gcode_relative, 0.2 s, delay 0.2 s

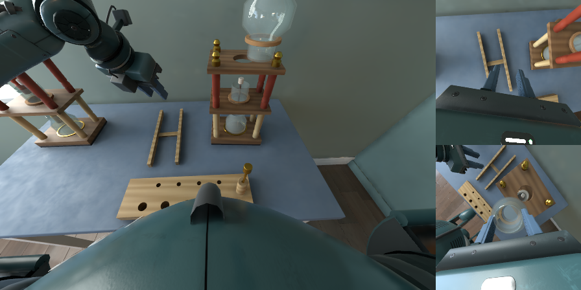R 453 -113 428, 15 30 -94, 88 -47 -1, 55. L 478 146 220, 47 -18 -86, -34 -94 0, 36. Base. Head -3 50. Camera 106 -4 432, 64 -3 -77, -5 -100 0

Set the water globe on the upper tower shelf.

T1 G91 G1 X26.4 Y4.1 Z-6.1 A0.5 B-0.1 C-0.9 S50.4
